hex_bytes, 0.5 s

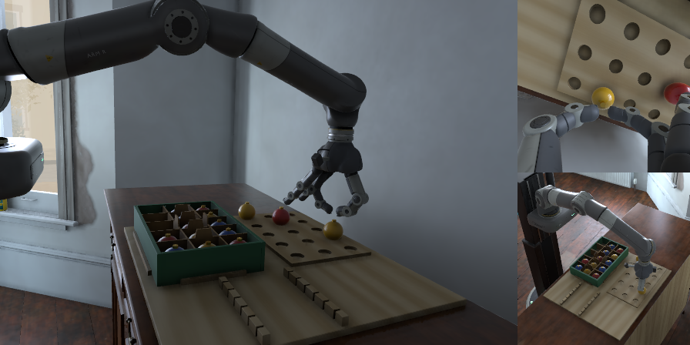R 194 244 888, 0 100 0, -70 0 72, 13, tips 0 -19 157, 30 124 158, 0 17 160, -30 125 157. Base. Camera 1277, 1 17 99, 100 -5 0

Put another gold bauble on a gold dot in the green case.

7FD8008C7800800800EB8800800800800800800800800800800800800800800800
